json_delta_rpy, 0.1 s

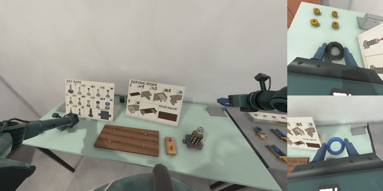R 534 -338 1098, 75 11 -65, 17 -99 3, 57. L 457 672 798, 13 79 -60, 98 -17 -1, 54. Base. Camera 115 13 1404, 79 12 -60, 15 -99 0

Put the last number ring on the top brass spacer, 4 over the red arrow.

{"right": {"grip": 0.43}, "left": {"position": {"x": 0.1, "y": -0.9, "z": 5.0}, "grip": 0.40}}
